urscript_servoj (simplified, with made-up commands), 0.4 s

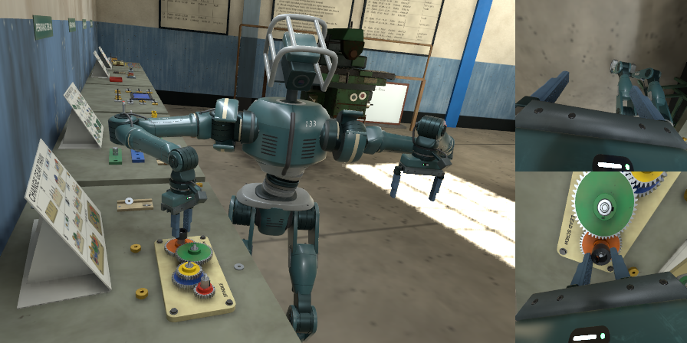R joints 80 73 -84 123 -95 88 -6, 368 -301 82, 1 0 -100, 83 -56 1, 33. L joints 148 95 -122 132 -75 112 -139, 272 373 208, -1 0 -100, 0 -100 0, 110. Torso joints 400. Base. Camera 1277 -156 607, -94 5 -34, 2 99 10
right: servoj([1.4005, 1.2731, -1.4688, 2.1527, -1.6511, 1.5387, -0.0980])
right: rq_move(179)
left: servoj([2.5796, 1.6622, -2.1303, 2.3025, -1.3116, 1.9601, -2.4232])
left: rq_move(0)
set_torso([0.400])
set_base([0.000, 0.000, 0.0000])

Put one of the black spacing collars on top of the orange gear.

right: servoj([1.3788, 1.2711, -1.4794, 2.1493, -1.6744, 1.5159, -0.0978])
right: rq_move(205)
set_base([0.000, 0.000, -0.0001])
